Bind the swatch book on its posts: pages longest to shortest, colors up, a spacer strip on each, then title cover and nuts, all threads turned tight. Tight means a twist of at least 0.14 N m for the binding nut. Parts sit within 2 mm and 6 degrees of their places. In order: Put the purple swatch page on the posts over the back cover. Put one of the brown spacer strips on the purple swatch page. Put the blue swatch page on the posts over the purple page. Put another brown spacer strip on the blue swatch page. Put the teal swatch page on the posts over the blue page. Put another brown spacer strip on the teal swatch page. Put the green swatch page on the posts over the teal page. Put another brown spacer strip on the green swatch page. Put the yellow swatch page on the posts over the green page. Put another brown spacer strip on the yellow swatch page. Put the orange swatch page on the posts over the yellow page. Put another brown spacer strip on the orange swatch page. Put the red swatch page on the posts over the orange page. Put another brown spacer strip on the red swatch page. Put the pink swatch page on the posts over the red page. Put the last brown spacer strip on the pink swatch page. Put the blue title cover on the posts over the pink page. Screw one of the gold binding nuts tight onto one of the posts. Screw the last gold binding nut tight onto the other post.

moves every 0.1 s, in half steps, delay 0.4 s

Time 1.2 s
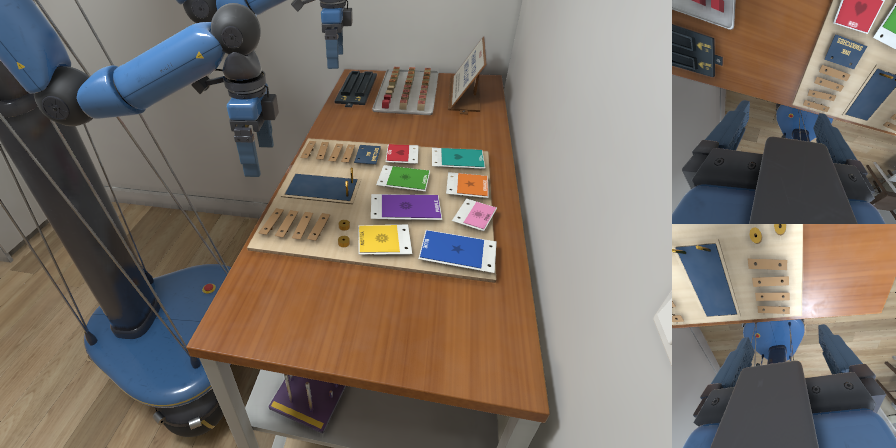C539 R456605432500600500488500401094e379569431 L492600544500600500488500401094e414560540

hold
B501499497
B504497488
B509495476
B513492464
B516489454
B519486445
B522485438
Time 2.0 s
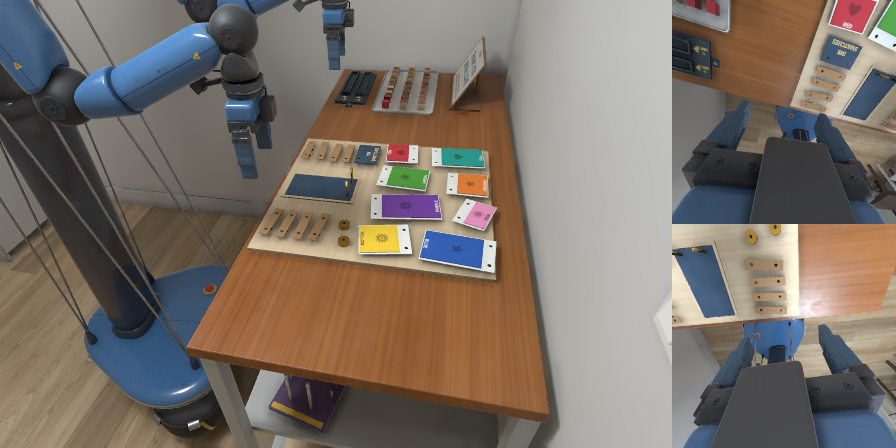C539 R455605427500600500485500401094e379569429 L495599538500600500485500401094e418560536

B524483432
B525482427
B525481424
B525481423
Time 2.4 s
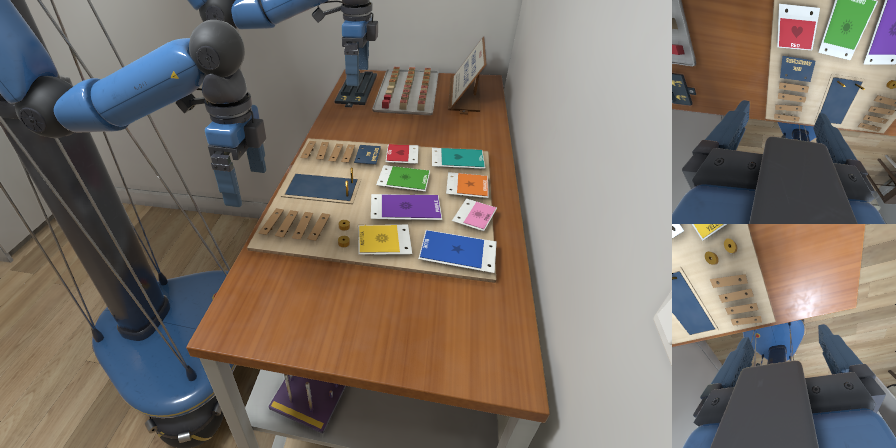C539 R452605402500600500469500405094e376569417 L509600505500600500469500405094e432560517

L498498498 B525482425
B524483429
B523484434
B521485441
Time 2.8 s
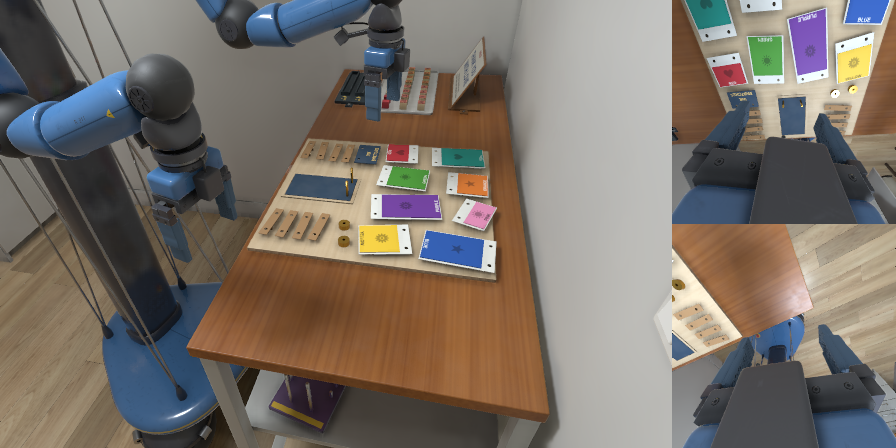C539 R439605370500600500448500415094e369569401 L519600457500600500448500415094e446560486

B518488449
B514490458
B510493469
B506496481
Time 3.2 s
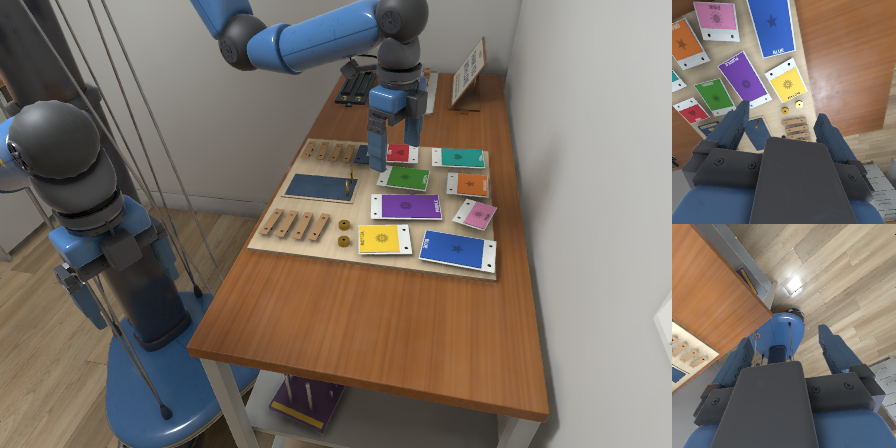C539 R422605344500600500432500427094e360569389 L517600412500600500432500427094e453560456

hold
hold
hold
hold
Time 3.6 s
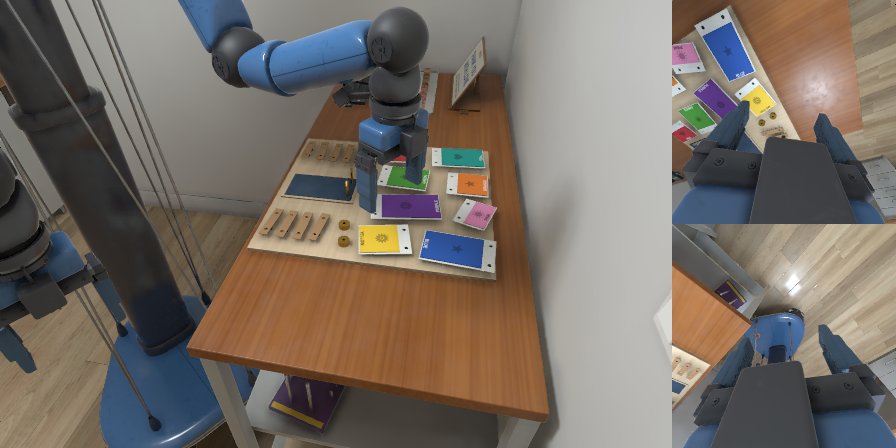C539 R411605332500600500425500434094e354569384 L513600391500600500425500434094e454560441

hold
hold
hold
hold
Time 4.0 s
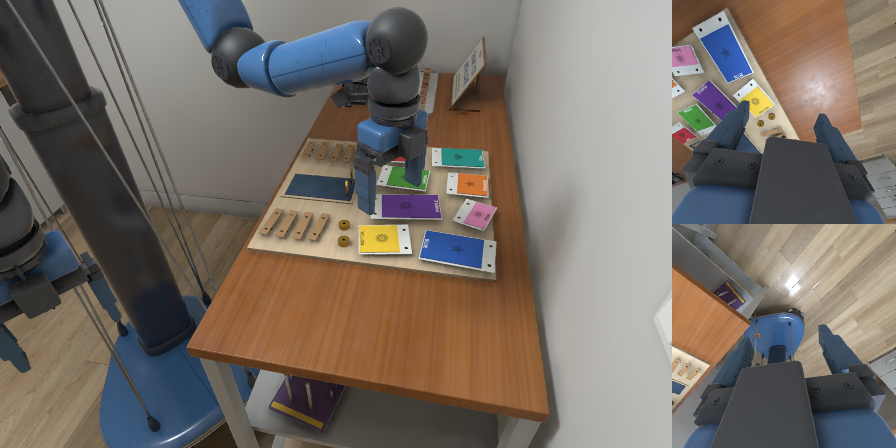C539 R412605333500600500425500434094e354569384 L514599392500600500425500434094e454560441

hold
hold
R500502502 L500502502
R500514500e500514500 L500514500e500514500
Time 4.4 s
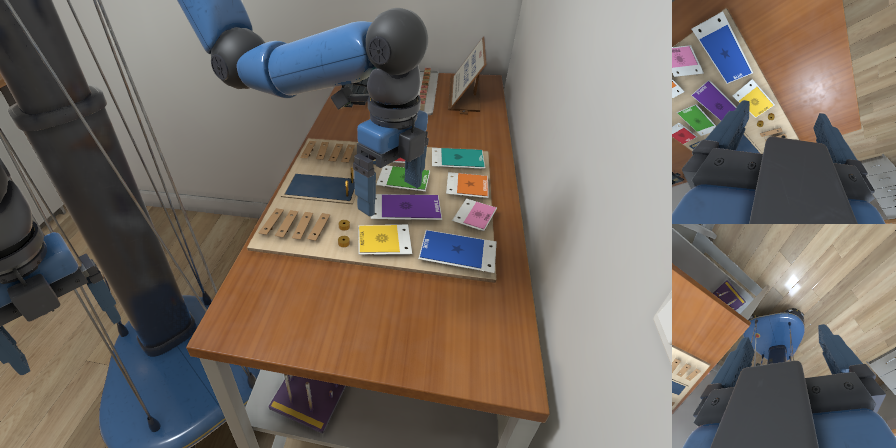C539 R411605333500600500425500434094e354569384 L513599391500600500425500434094e454560441

R500530498e500530500 L500528498e500530500
R498542498e500540500 L500542498e500540500
R500548500e498542502 L500550500e498542500
R500548502e498542502 L500550502e498542502
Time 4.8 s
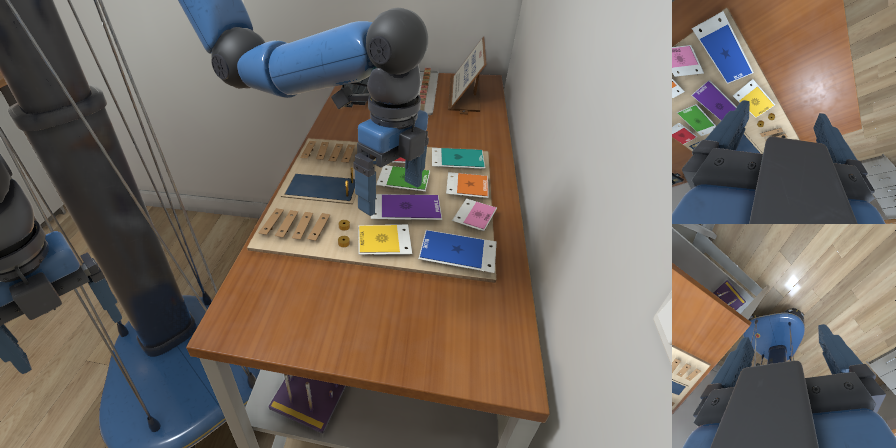C539 R412606333500600500425500434094e354570384 L514601392500600500425500434094e454561441

R500542502e500540500 L500542502e500542500
R500538500e500540500 L498536500e500540500
R500538500e500540500 L498538500e500540500
R500538500e500540500 L500538500e500540500
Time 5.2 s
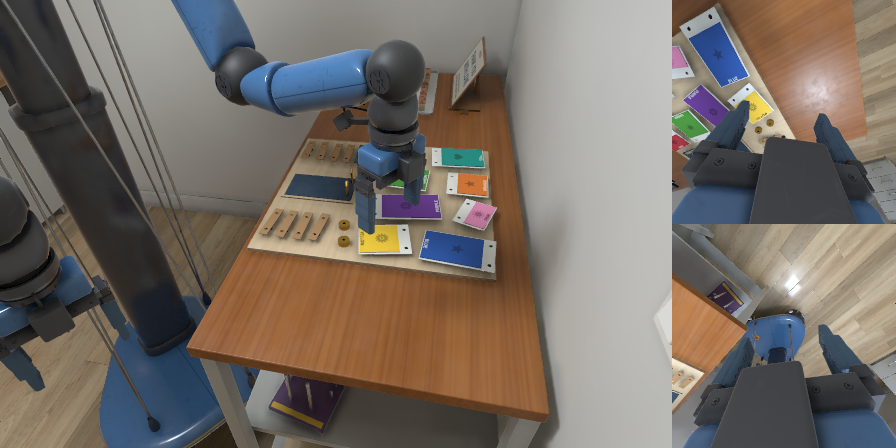C539 R412617333500600500425500434094e354580384 L514611392500600500425500434094e453570441

R500540500e500540500 L500540500e500540500
R500538500e500540500 L500538500e500540500
R500536500e500540500 L500536500e500540500
R500526500e502540498 L500526500e502538498
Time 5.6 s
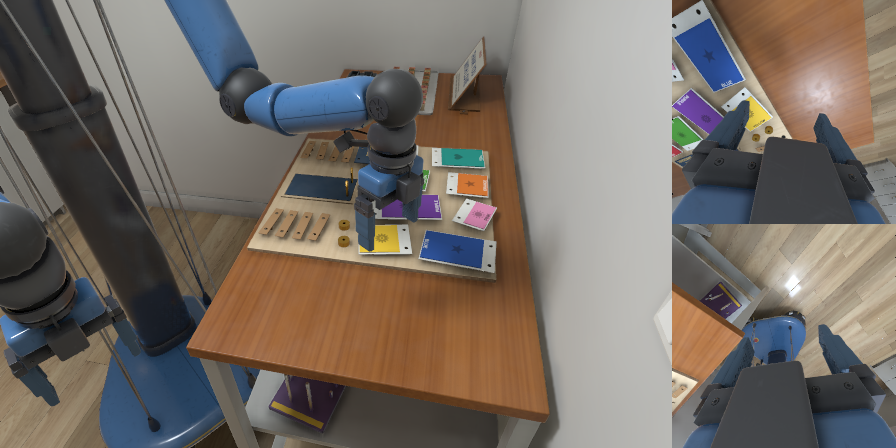C539 R412626333500600500425500434094e354588384 L513620392500600500425500434094e453579441

R498512500e502526498 L500514500e502524498
hold
R500500500
hold
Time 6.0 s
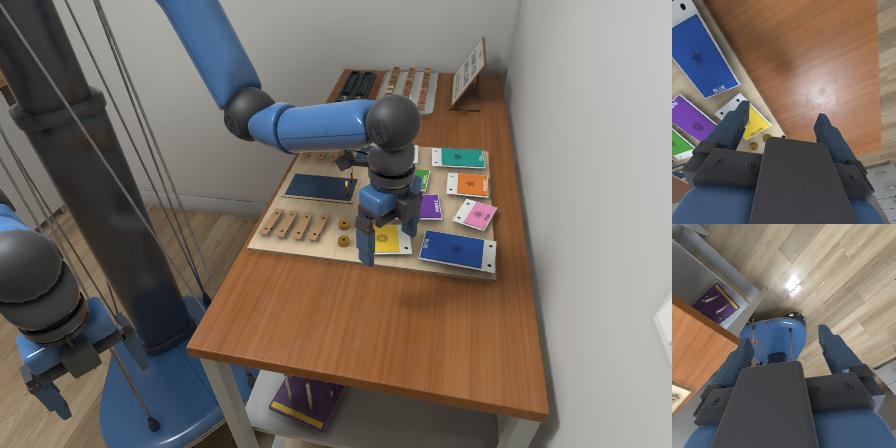C539 R412634333500600500425500434094e354597384 L513628392500600500425500434094e453588441

hold
L499500506500498500500
L500502514500494500500
L504506536500486500500
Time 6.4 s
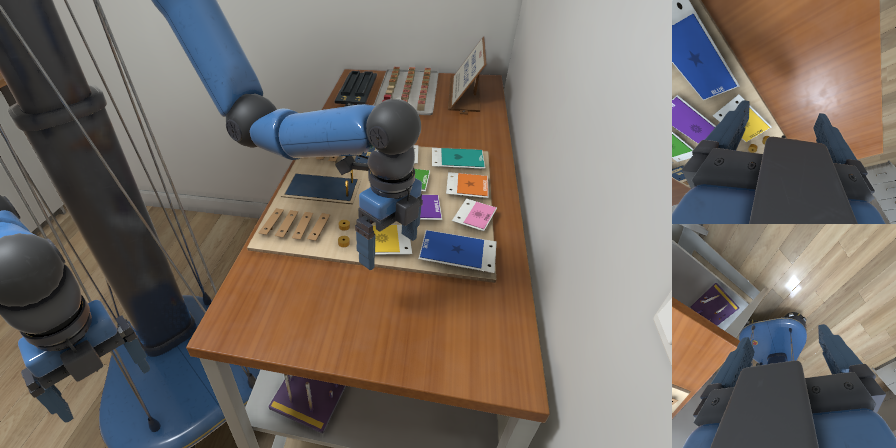C539 R411634333500600500425500434094e354598384 L514628392500600500425500434094e454589441

L506512560500478500500
L508518584500468500500
L510522598500462500500
L511522604500462500500
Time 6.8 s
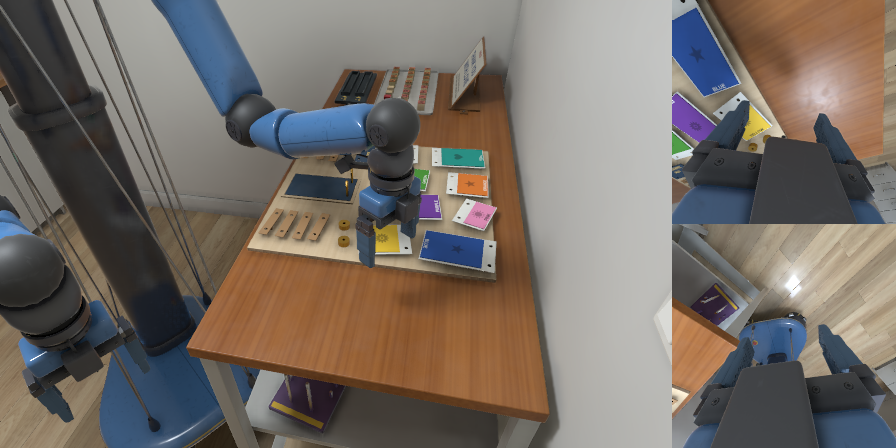C539 R412634333500600500425500434094e354598384 L514629395500600500428500430094e453590443

L511524604500460500500
L511526604502460500500
L511524604502460500500
L511524600500462500500
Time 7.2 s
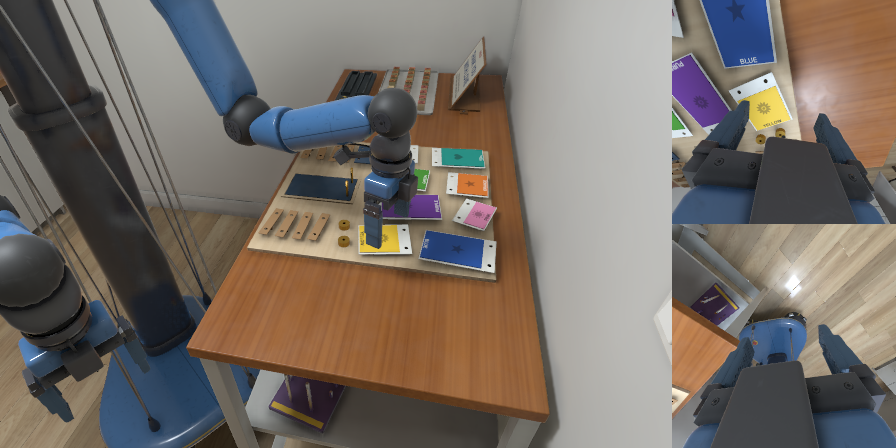C539 R412634333500600500425500434094e354598384 L516633416500600500449500414094e448595453

L509524590500466500500
L507524568502474500500
L505522544502482500500
L502518522
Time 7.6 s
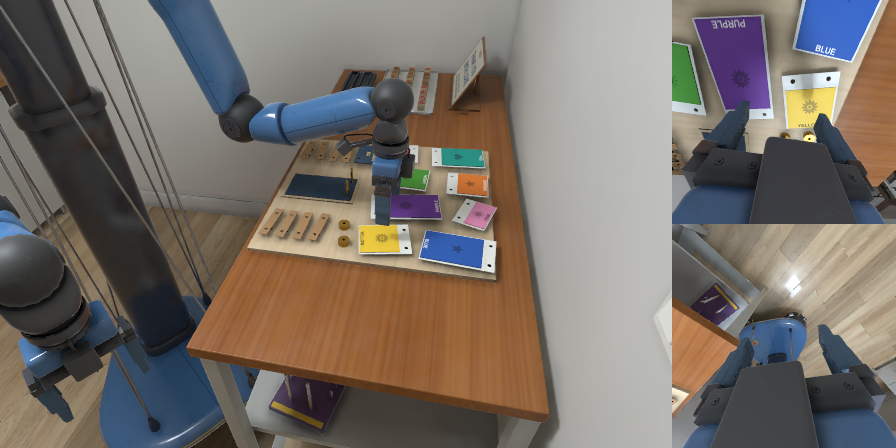C539 R411634333500600500425500434094e354598384 L518639438500600499478499403094e443597462

L499514506
L500508500
L500504500
hold
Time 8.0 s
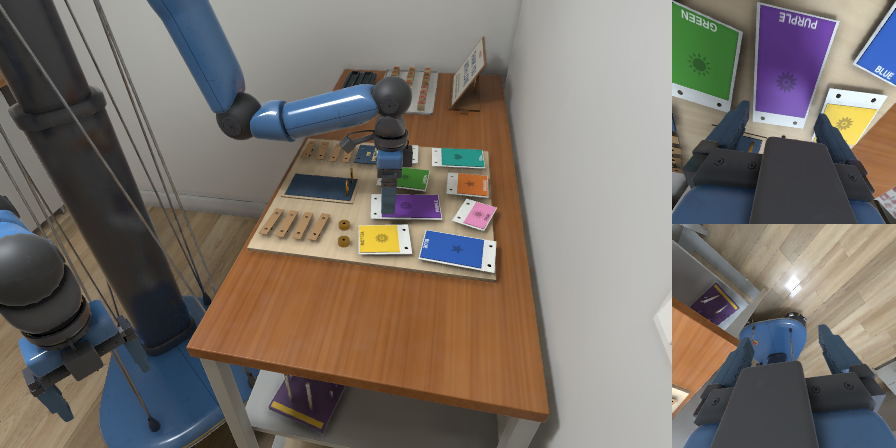C539 R412634333500600500425500434094e354598384 L519644449500600500492500400094e442598465

hold
hold
L500506500500498500500
L500514500
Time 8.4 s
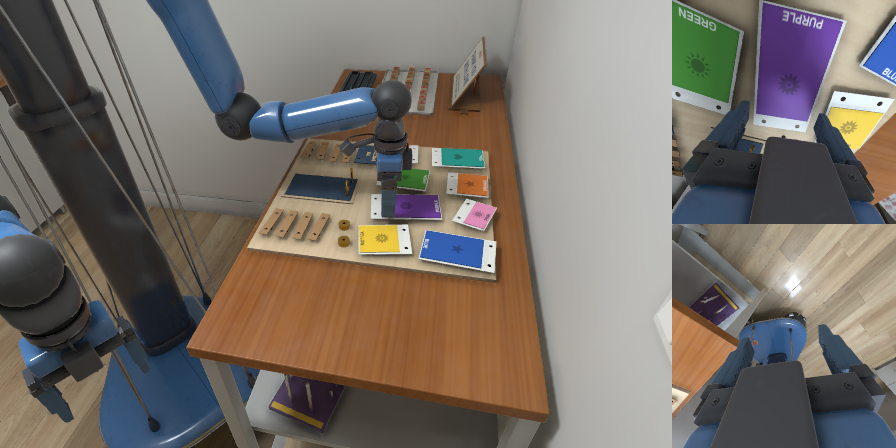C539 R412634333500600500425500434094e354598384 L519645449500600500491500400094e441598465

L500518500
L500518500500500500496
L500514502
hold
L500502500
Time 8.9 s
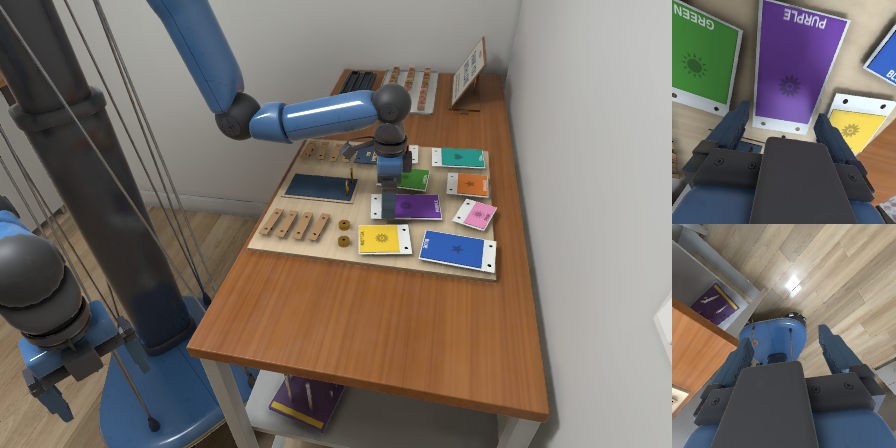C539 R411634333500600500425500434094e354598384 L519647449500600500492500400094e441598465

L500500500500500500496
hold
L500500500500500500496
hold
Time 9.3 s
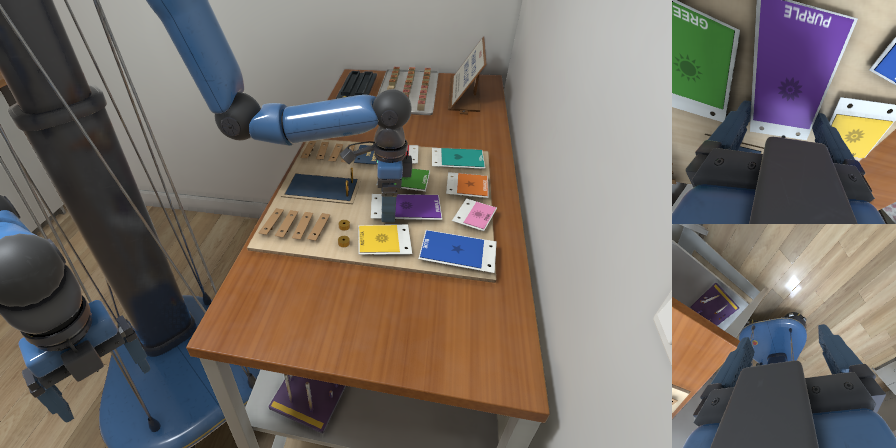C539 R412634333500600500425500434094e354598384 L519649449500600500492500400090e441598465

L500500500500500500505
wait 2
L500496500
L500490500
L496474503500492500500
L493458505500478500500
L486452511500456500500
L479454518500434500500
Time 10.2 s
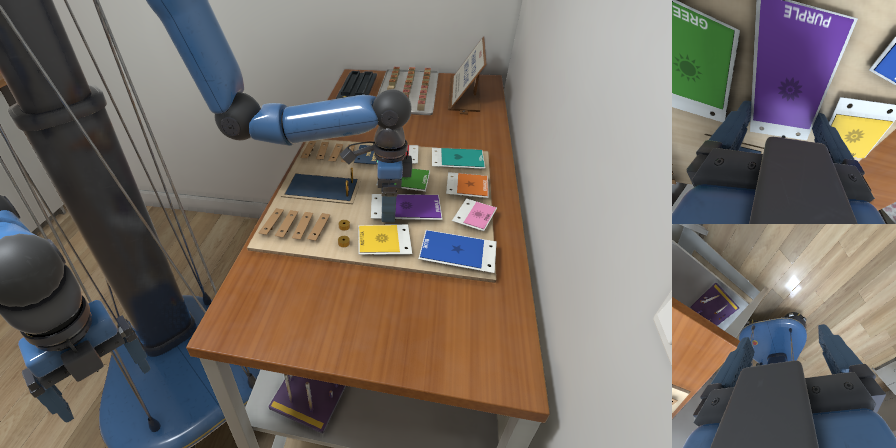C539 R412634333500600500425500434094e354598384 L519649449500600500492500400089e441598465

L471468521500416500500
L469484523500406500500
L468494526500404500500
L468498526500402500500
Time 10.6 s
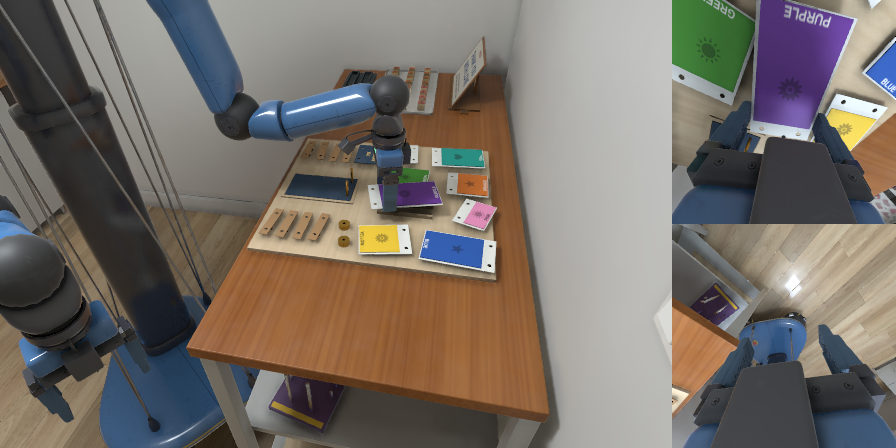C539 R412634333500600500425500434094e354598384 L517640451500600500517500401089e439599466

L467500524500402500500
L469500523500402500500
L469500523500402500500
L467500524500402500500
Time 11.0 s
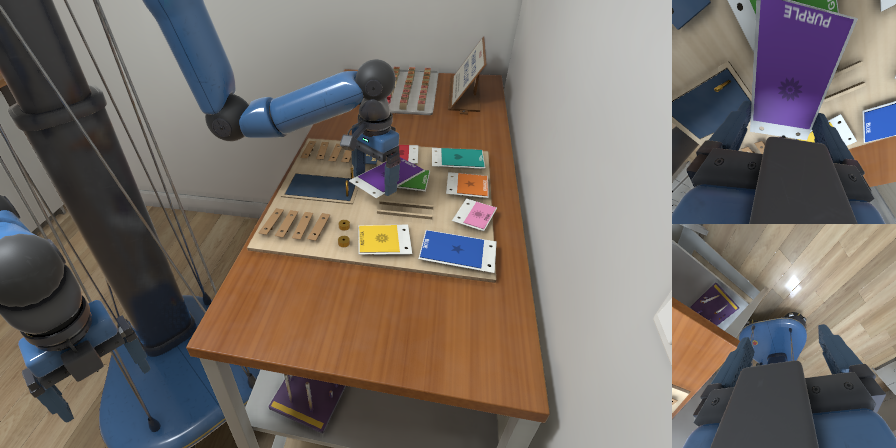C539 R412634333500600500425500434094e354598384 L510637456500600500577500437089e433600468

L468500526500402500500
L470498525500402500500
L469500523500402500500
L467500524500404502500
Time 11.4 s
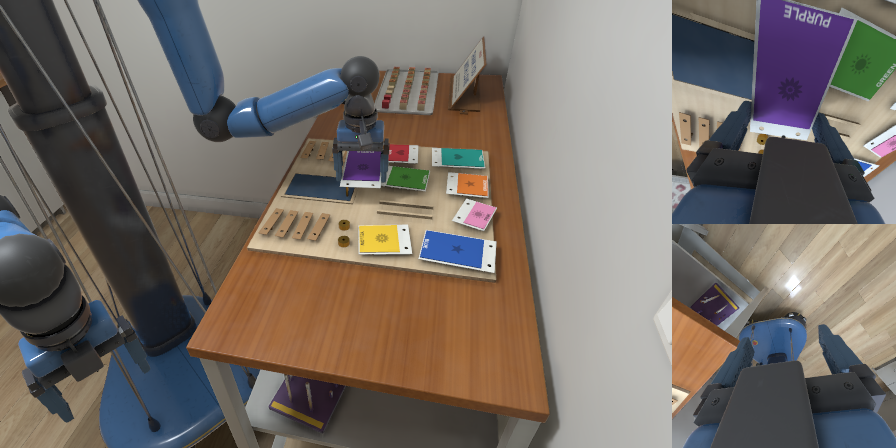C539 R412634333500600500425500434094e354598384 L503637461500600500600500506089e425601469

L471502523500412500500
L477504518500424500500
L484506513500448500500
L489506508500470500500
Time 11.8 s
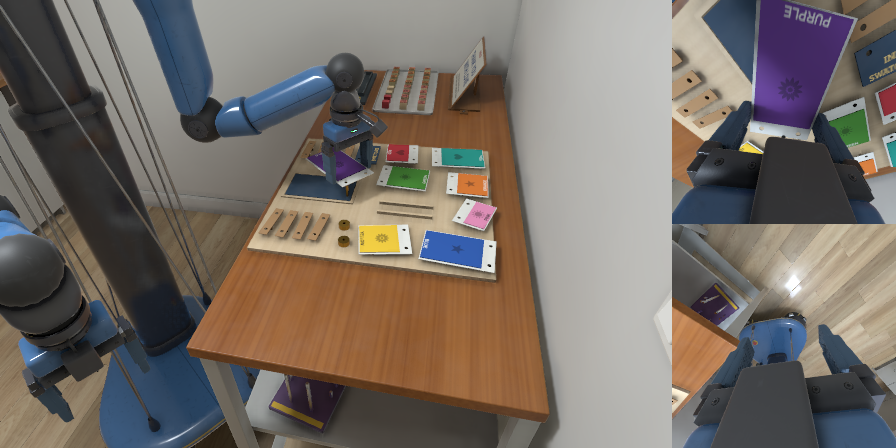C539 R412634333500600500425500434094e354598384 L496637467500600500569500573089e418601470

L494504503502486502500
hold
L500500500500500500500
hold
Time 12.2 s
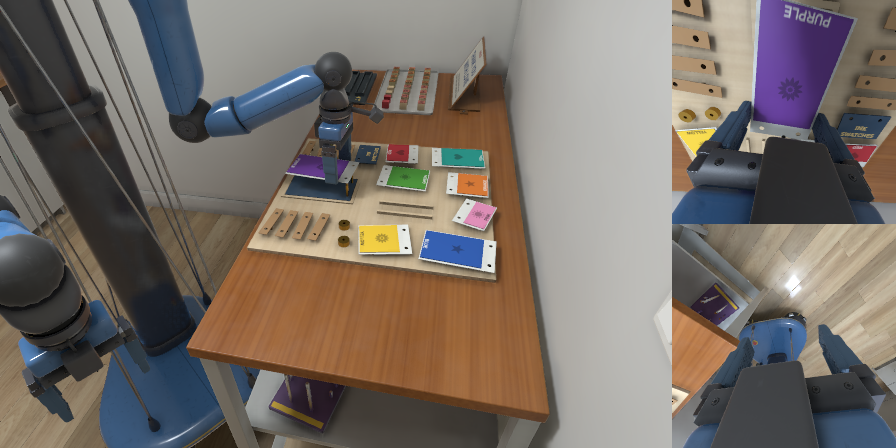C539 R411634333500600500425500434094e354598384 L491638470500600500526500596089e414601470

L500500500
hold
hold
hold
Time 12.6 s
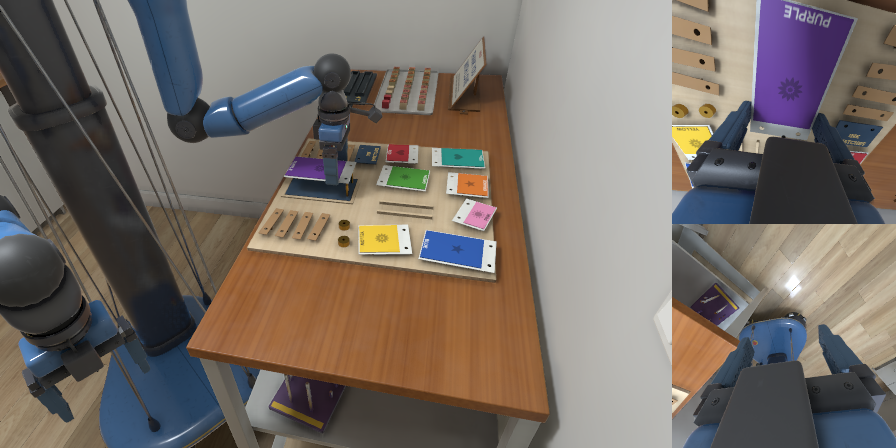C539 R412634333500600500425500434094e354598384 L491638471500600500522500597089e414601470

L500502500
L502504500500498500500
L502508500
L500510500
L498510500
L498510500
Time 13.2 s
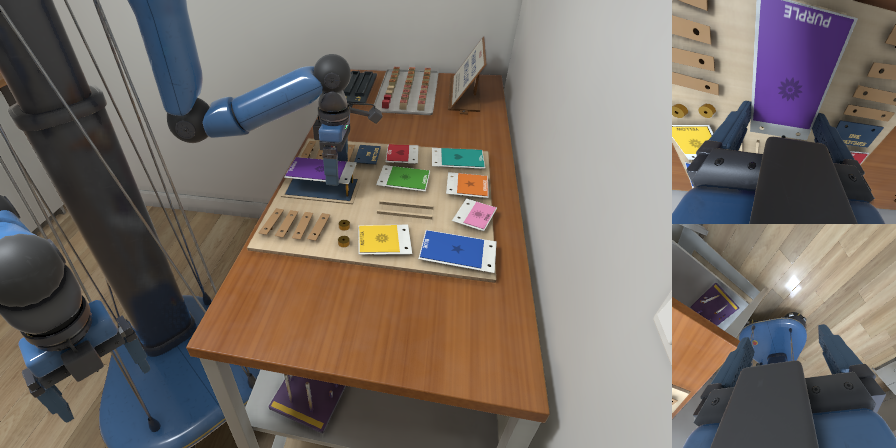C539 R412634333500600500425500434094e354598384 L491639471500600500522500598089e414601470

L500510500
L500510500
L500510500
L500510500
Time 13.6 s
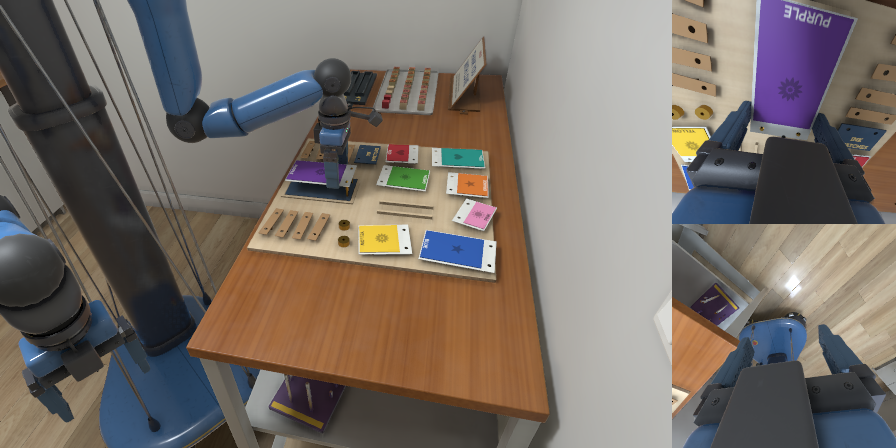C539 R412634333500600500425500434094e354598384 L491641470500600500522500598089e413601470

L500510500
L500510500
L500510500
L500510500
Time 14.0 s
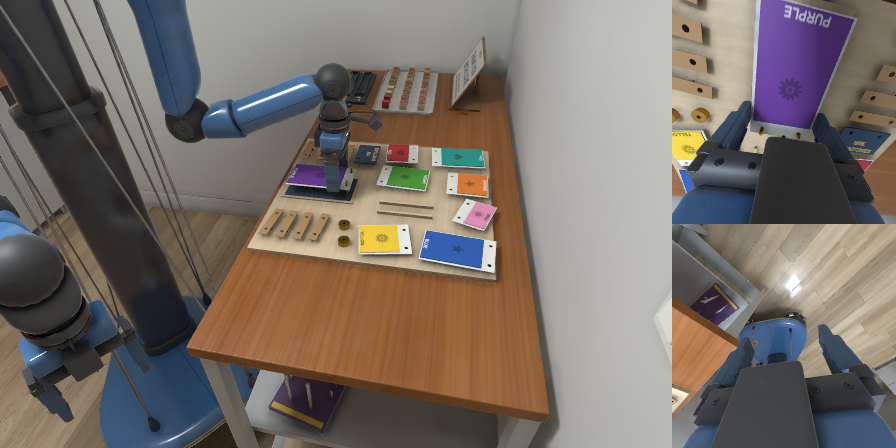C539 R412634333500600500425500434094e354598384 L491644470500600500522500598089e413601470

L500510500
L500510502
L500508502
L500508500
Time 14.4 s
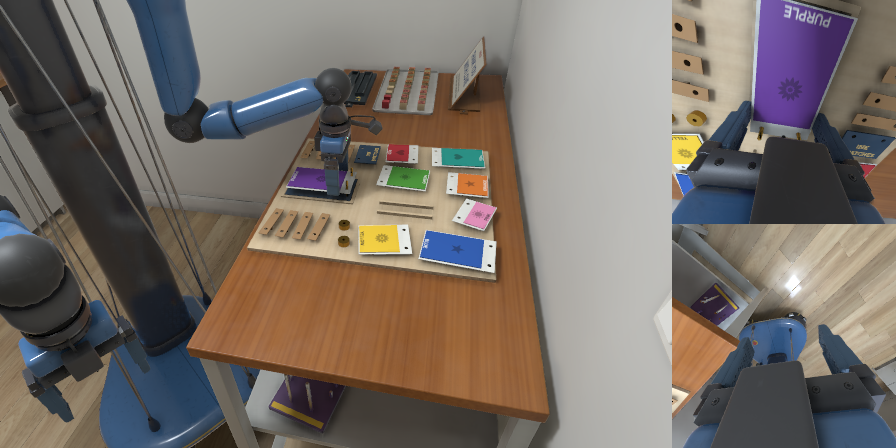C539 R411634333500600500425500434094e354598384 L491646470500600500522500598089e412601470

L500510500500502500500
L498510500500502500510
L498506500
hold
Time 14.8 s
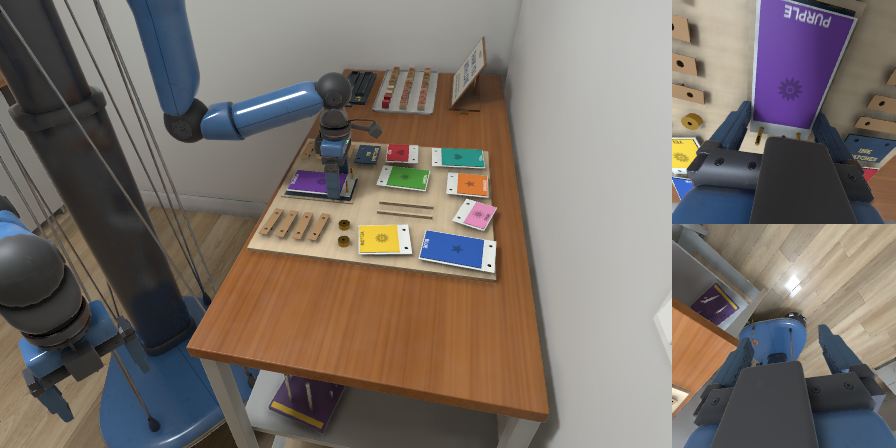C539 R412634333500600500425500434094e354598384 L491648471500600500522500598089e412601470

hold
hold
hold
hold
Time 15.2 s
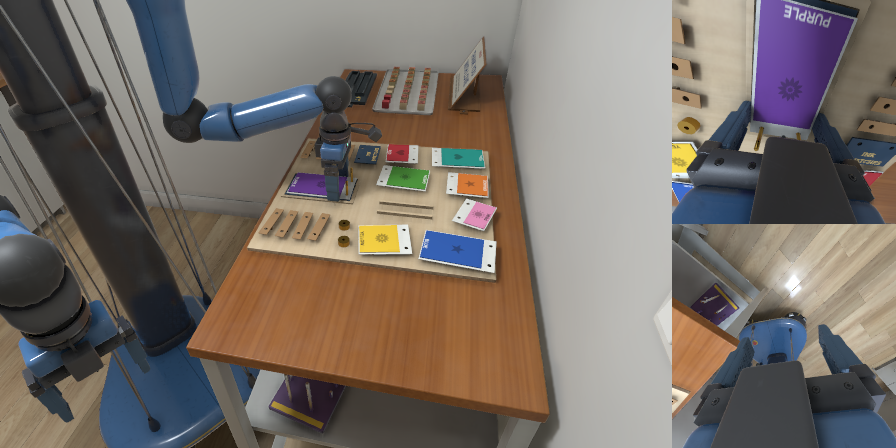C539 R412634333500600500425500434094e354598384 L491650471500600500522500597089e412601470

hold
L500494500
L500488500
L502474500
L500460500
L498452502
L499454508
